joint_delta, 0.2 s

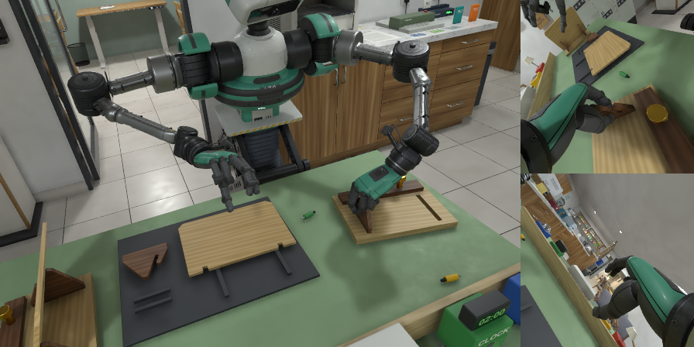R joints 111 84 -117 128 -28 -28 93, 570 -233 211, 78 6 -62, 53 46 71, 75, tips 15 2 125, 24 92 126, 6 92 125, -10 40 66, -22 39 60. L joints 98 37 -103 74 132 -60 -71, 545 90 54, -8 -4 -100, 6 100 -4, 4, tips 15 -41 123, 23 -59 124, 8 -60 124, -10 -45 58, -21 -41 51. Torso joints 194. Base. Camera 1160 -358 665, -80 23 -55, 33 94 -8

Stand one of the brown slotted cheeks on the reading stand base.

R502499501500505500497501t500500500i500500500m500500500r500500499l500500499 L483500495501493511490496t506465480i497515494m497518491r500501500l500499499 T499 B500500500
